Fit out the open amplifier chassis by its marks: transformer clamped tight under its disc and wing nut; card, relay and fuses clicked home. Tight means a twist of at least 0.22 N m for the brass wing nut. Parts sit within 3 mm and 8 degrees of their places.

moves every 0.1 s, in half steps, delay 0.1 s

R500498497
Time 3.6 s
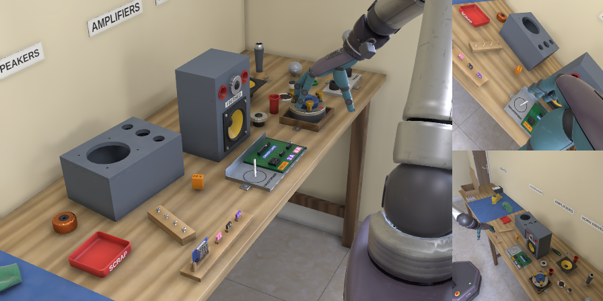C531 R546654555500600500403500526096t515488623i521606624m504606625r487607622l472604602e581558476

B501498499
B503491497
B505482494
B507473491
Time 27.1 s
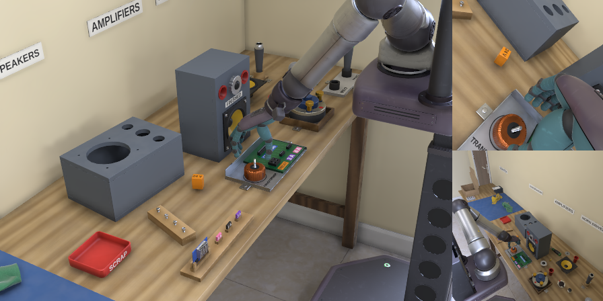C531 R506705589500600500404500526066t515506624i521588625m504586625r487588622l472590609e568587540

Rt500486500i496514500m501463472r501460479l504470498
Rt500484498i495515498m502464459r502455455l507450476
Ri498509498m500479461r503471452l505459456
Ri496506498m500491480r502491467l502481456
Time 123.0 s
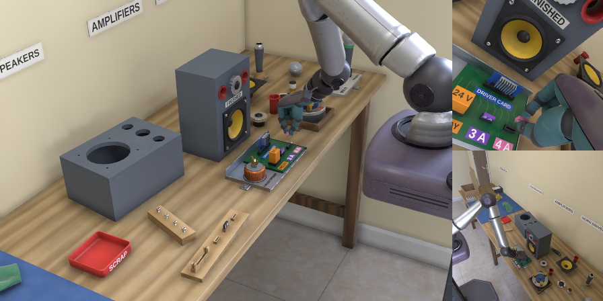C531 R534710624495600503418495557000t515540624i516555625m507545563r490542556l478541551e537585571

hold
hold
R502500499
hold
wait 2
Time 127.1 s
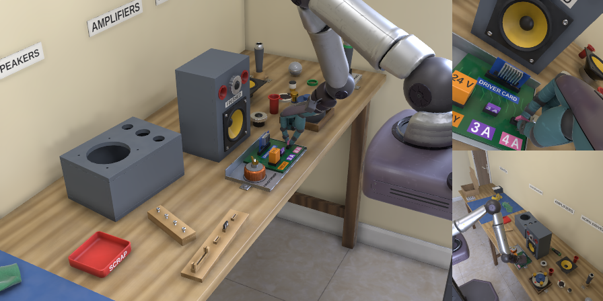C531 R534717625492600504419491557000t515541624i516554625m507545563r490543556l478542551e535592574

R496514481526500484500
hold
hold
R501510492
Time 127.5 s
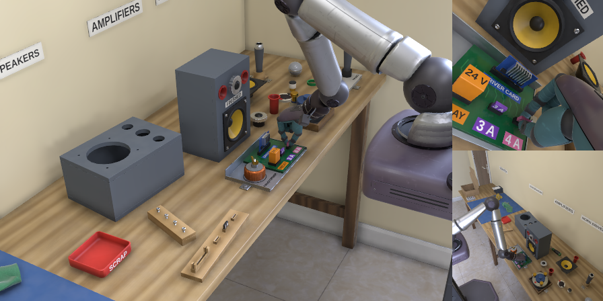C531 R534717623500598518418489556000t513541624i516554625m507545563r490543556l478542551e530593568

hold
hold
R504510499486500505500
R507510507473500514500
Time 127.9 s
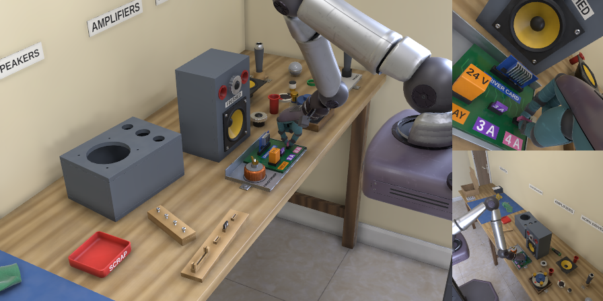C531 R534717623499598517418489557000t513541624i516554625m507545563r490543556l478542551e530593569

R512510514464500518500t508526487
R513510515462498519500
R512510514473500514500
hold
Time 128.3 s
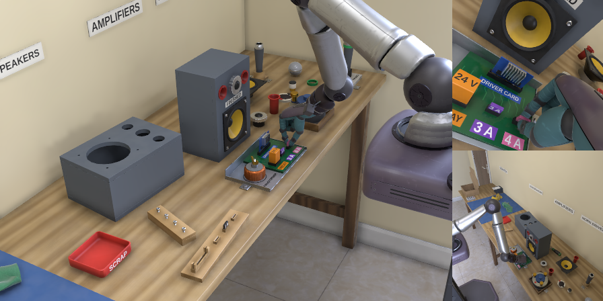C531 R534718625490600500419492558000t515541624i516554625m507545563r490543556l478542551e538592577

hold
hold
hold
R500508493511500492500
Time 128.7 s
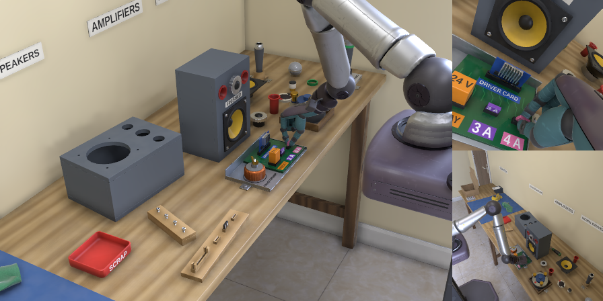C531 R534718625487599496419492558000t515541624i516554625m507545563r490543556l478542551e541592580

R497508485526500484500
R493510480534500479500
R494510477534500479500
R496510481525500483500
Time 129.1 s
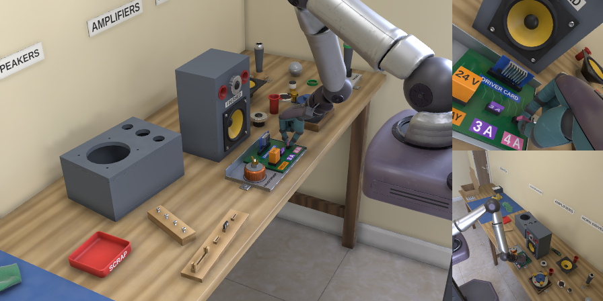C531 R534718624495599509419490557000t514541624i516554625m507545563r490543556l478542551e537592575

hold
R500508490
hold
hold
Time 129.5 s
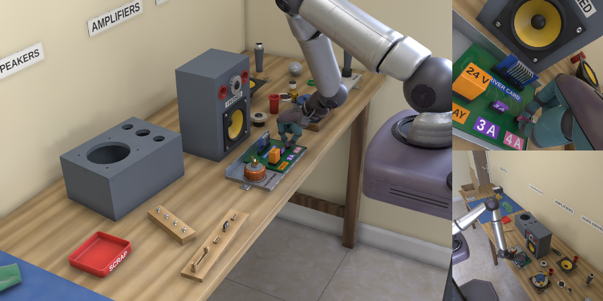C531 R534718624500598518418490557000t514541623i516554625m507545563r490543556l478542551e531593569

hold
R504508499486498508500e520502528
R509508506473498514500
R511506509468500517500
R511506509475500513500
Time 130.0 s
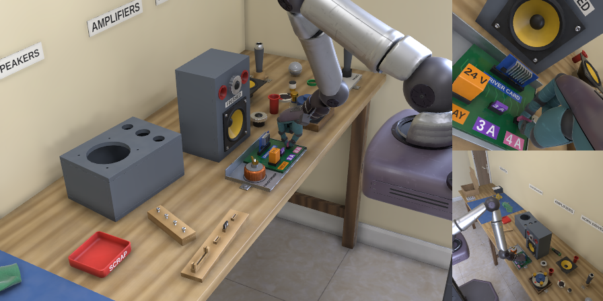C531 R534718624497599513418490557000t514541623i516554625m507545563r490543556l478542551e533592572

R505502504489500505500
R500498497502500499500t505520492i504478490
R499496496507500495500t501507498i501492498
R500496497t500499500i500501500
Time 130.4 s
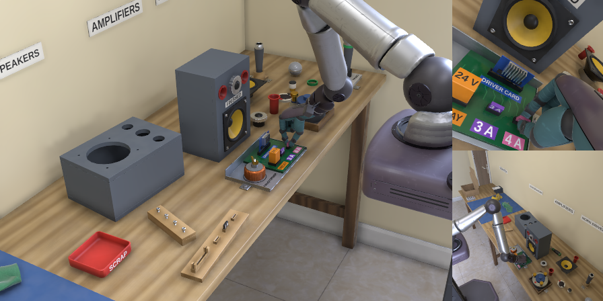C531 R534718624492600504419491558000t515540624i517554625m507545563r490543556l478542551e538591576

Rt500497500i499503500
R502496499t500496499i499505499
R502488499
R502474499t500495500i499504500m500500501r500500501l500500501
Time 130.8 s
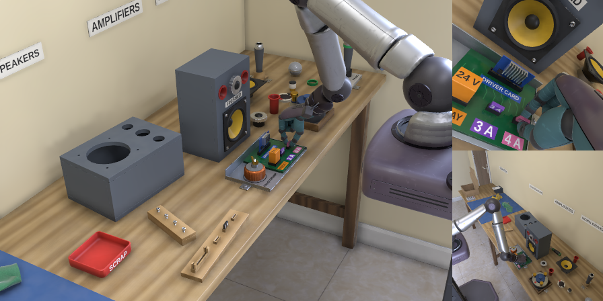C531 R534718624494600506419492557000t515538624i516557625m507545563r490543556l478542551e537591576

R502452499t500486501i499513500m500498504r500499502l501498503
R502428499m500499504r500498506l501497504
R502406499m500499507r500499504l500499504
R502394499l500499502
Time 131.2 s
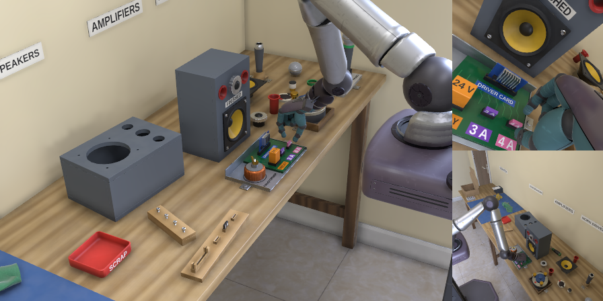C531 R534711624494600506419492557015t515526624i515568625m507543566r490542559l479540554e539585573

R502402499m499500506r500500502l500500502
R502420499m499500502
R502452499m500500502r500500502l500500502
R502476499m500500502r500500502
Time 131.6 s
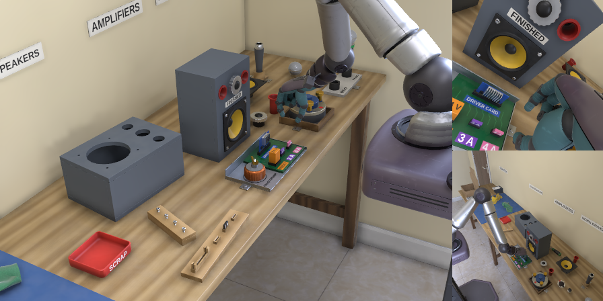C531 R534694624494600506419491557020t514522624i515572625m506543573r490541563l478540557e547569565

R502492499t501499500l500500502
Rr500500502
Rl501500501
Rr500499501
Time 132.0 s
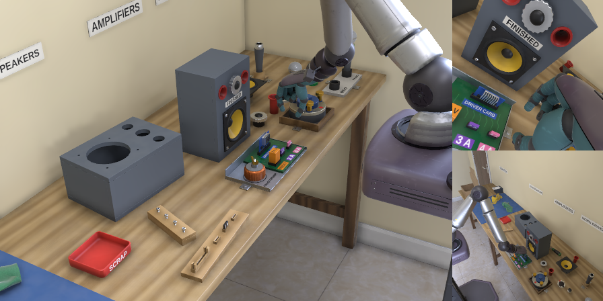C531 R534692624494600506419492557021t515522624i515572625m506543574r490541564l478540559e547569564

Rr500499501
hold
hold
hold
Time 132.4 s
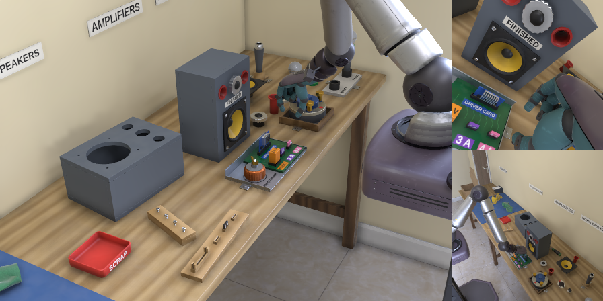C531 R534692624494600506419492557021t515522624i515572625m506543574r490540566l479540559e547569564

hold
hold
hold
hold
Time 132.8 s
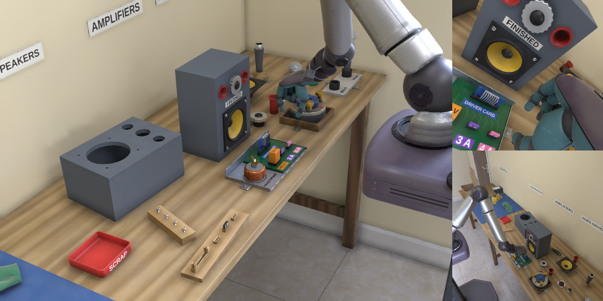C531 R534692624494600506419492557021t515522624i515572625m506543574r490540566l479540559e547569564

done
